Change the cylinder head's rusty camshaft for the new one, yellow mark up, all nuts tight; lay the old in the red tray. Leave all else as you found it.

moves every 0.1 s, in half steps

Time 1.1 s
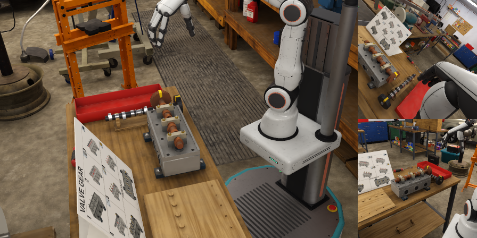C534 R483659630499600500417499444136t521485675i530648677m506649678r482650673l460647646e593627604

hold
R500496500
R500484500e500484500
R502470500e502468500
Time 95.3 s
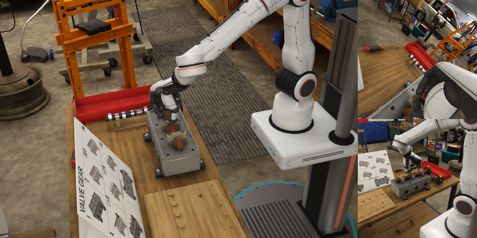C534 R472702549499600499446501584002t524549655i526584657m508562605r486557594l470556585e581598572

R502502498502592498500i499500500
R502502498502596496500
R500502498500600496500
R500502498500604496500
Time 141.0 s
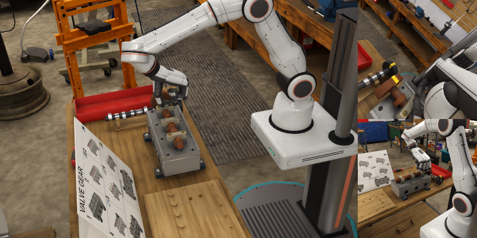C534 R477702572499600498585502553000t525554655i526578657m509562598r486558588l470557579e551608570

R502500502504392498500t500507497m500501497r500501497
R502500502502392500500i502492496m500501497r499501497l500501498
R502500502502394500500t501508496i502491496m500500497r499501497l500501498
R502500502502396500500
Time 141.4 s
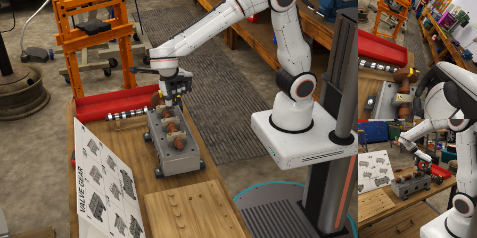C534 R478702573501600499510501600000t524554654i527578657m509563594r486559584l469558576e570600571

R500500502500398502500t502509495i501490495m500501498r500502498l501500498
R500500502500404502500
R500498502500408502500t502510495i501489495m500501498r500502497l500501498
R498498502500412502500
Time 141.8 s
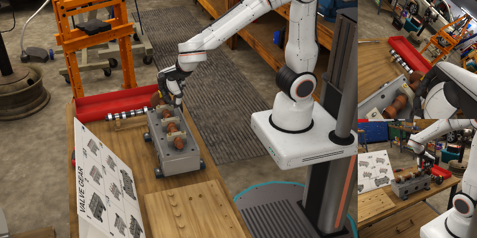C534 R478702574501600500440501580000t524554654i526578657m509564591r486561581l469559574e591597578

R498498502500422502500
R498498500500430502500t502511495i502490495m500500498
R500500500498440504500
R500500500498450504500
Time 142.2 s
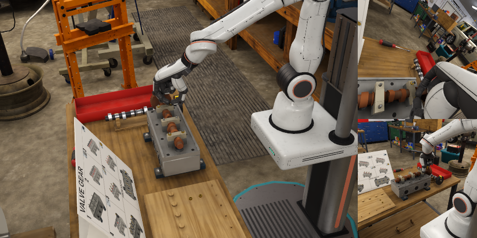C534 R477702574501600500407501537000t524554655i526578657m509564589r486561580l469560573e603597580

R500500500500456502500
R500500500500462502500
R500500500498466502500
R500500500498466500500
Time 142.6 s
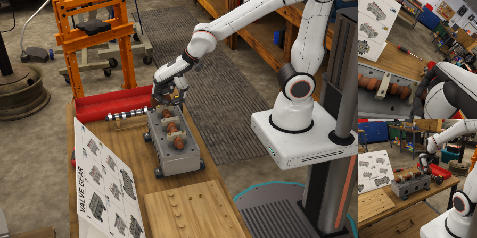C534 R477702574500600500400500507000t524554655i526578657m509564589r486561580l469560573e605598579

R500500500500466500500
R500500498500466500500
R500500498498466500500
R500500500498464500500
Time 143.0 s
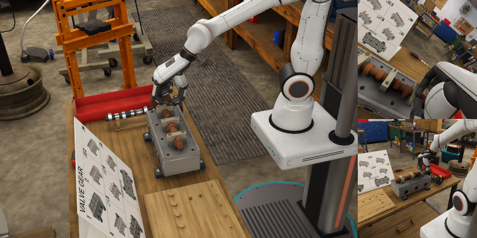C534 R476702574500600501402501481000t524554655i526578657m509564589r486561580l469560573e602597578

R500500500500460502500
R500500498500456502500
R500500500498450500500
R500500500498446500500
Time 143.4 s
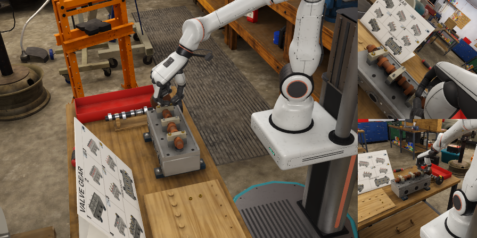C534 R476702574499600501414500449000t524554655i526578657m509564589r486561580l469560573e595597578

R500502500500436500500
R500502498500428498500
R500502498500418498500
R502502498500410498500
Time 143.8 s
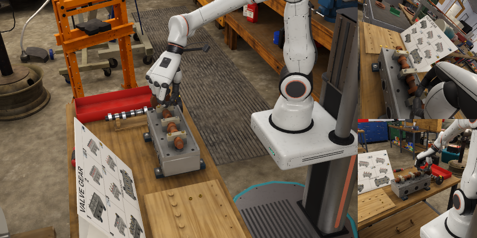C534 R476702574498600501452500412000t524553655i526578657m509564589r486561580l469560573e580598582

R502502498500402498500
R502502498500398496500
R502502498500424496500
R502502500500466496500
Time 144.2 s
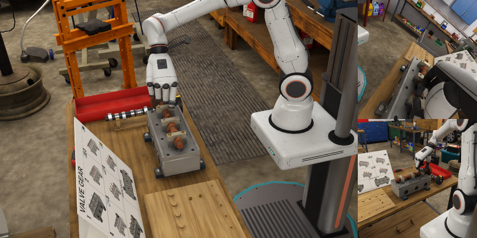C534 R476702573497600499519500402000t524553655i526578657m509564589r486561580l469560573e561603585

hold
Rt502512493
Rt502511494i502491496
R502502502502506498500t501505497i501496498
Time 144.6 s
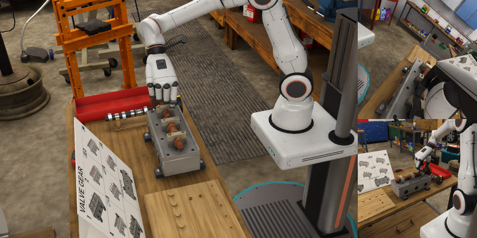C534 R476702573499600499522499402000t524553655i526578657m509564589r486561580l469560573e559604586

R502502502502514498500t500499500i499500500
R502502502502540500500i499501500
R502500504502576502500t500498500i499502500
R504500506502594502500t500497500i500503500
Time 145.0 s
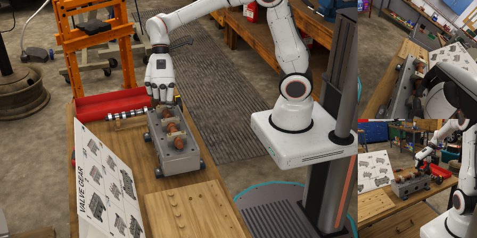C534 R475702573500600500491500400000t524552655i526579657m509564589r486561580l469560573e567601585

R506498506500598502500t501496500i500504500
R504496504500592504500i500504500
R504496504502582504500t500499500m500499505r500498503l501498503
R502496502502572504500m500499508r500497505l500498504
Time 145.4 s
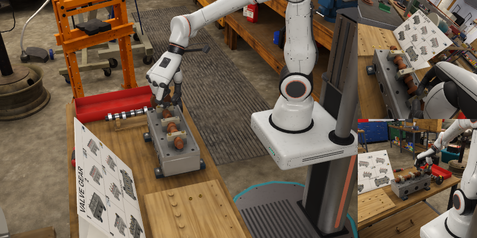C534 R476702574502600499430501428003t525549655i526583657m509563590r486561580l469559573e586597580

R502496502502564506500m500499508r500495506l501497508
R502498502504556504500t500501500m499500509r500498508l500499505
R504498500504548502500m499500508l501500504
R502498500504542502500m500499507r500501505l501500502
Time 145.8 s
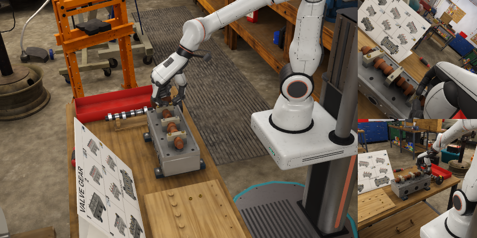C534 R476702574501600499406501465002t525549655i526584657m509562601r486557590l469557580e598597578

R502498502502540504500m500500503r500500503l501500502
R500498502502536502500m500500502r500500503l500500502
R500498500502534500500i499500500l500500502
R500498500502532502500
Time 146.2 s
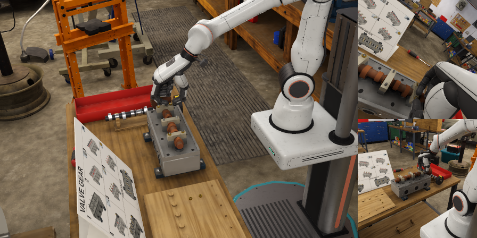C534 R477702574501600499400501493002t525550655i526584657m509562605r486557593l469557583e604597578

R502498502502532502500l501499501
R502498502502534500500l501499501
R500498500502534500500
R500498500502538500500
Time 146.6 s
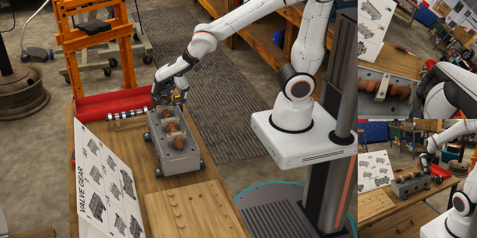C534 R477702574500600499402500519002t525550655i525584657m509562605r486557594l470556584e605598580

R500498500502542500500
R500498500502550500500
R502498500502558500500
R502500498502566500500
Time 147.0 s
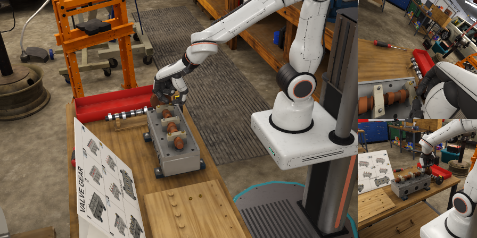C534 R477702574500600499416500554002t525550655i525584657m509562605r486557594l470556584e601597580

R502500498502576498500
R502502496502584496500i501500500
R500502496502588496500
R500502496502590498500
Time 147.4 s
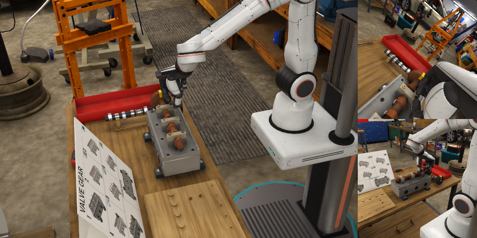C534 R478702574499600499463501593002t525550655i526584657m509562605r486557594l470556584e585597576

R502502496502598498500i499500500
R502502496500600496500
R498502498498604496500
R498502498498604496500
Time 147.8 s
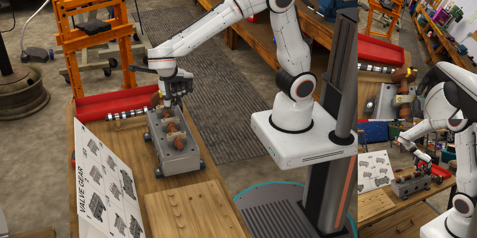C534 R478702573498600500537501593002t525550655i525584657m509562605r486557594l470556584e564602570

R500502498498604496500
R500502500498604498500
R498502500498604498500
R498500500496604498500
